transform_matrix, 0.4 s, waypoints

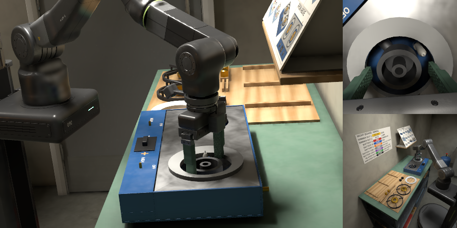R 675 -348 904, 0 0 -100, 30 96 0, 92. Base. Camera 1037 -1394 1416, -36 87 -34, 93 35 -8
matrix: -0.955 0.296 -0.005 0.675 0.296 0.955 0.002 -0.348 0.005 0.000 -1.000 0.904; gripper: 0.092
base: 0.000 0.000 0.000

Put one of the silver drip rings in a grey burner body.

matrix: -0.955 0.297 0.005 0.676 0.297 0.955 0.003 -0.349 -0.004 0.005 -1.000 0.905; gripper: 0.083
